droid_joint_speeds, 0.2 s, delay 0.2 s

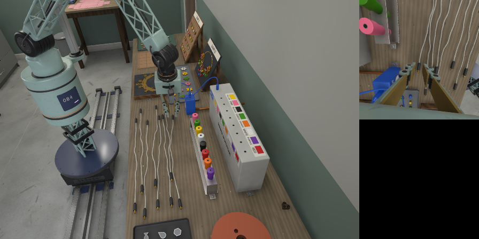R joints -15 48 102 11 35 -126, 763 230 56, -8 9 -99, -75 -66 0, 26. Torso joints 140. Camera 1434 -450 844, -51 55 -66, 77 63 -7

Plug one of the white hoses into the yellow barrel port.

[-0.01, 0.08, 0.02, 0.03, -0.10, -0.03, 0.85, 0.000]
